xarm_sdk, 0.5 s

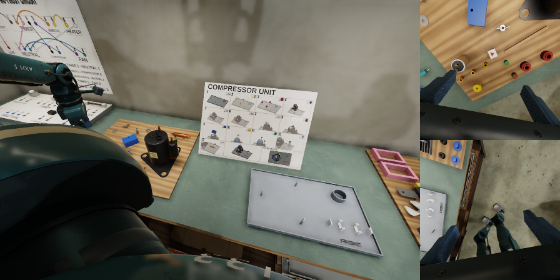R 368 -330 281, -1 0 -100, -57 -82 0, 110. L 184 703 159, 0 -1 -100, -30 -95 1, 110. Base. Head 41 41. Camera 93 55 553, 57 49 -66, 65 -76 0
right.set_servo_cartesian([368.2, -330.3, 280.9, 179.8, 0.3, -34.6])
right.set_gripper_position(850)
left.set_servo_cartesian([184.0, 703.2, 158.5, 179.5, -0.1, -17.8])
left.set_gripper_position(850)
base.move(0.0, 0.0, 0.0)
head.move(40.5, 41.3)

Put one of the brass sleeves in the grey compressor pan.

right.set_servo_cartesian([368.1, -330.6, 280.8, 179.8, 0.3, -34.6])
left.set_servo_cartesian([187.6, 706.9, 93.7, 179.5, -0.1, -17.8])
left.set_gripper_position(541)
base.move(-0.1, 0.0, 0.0)
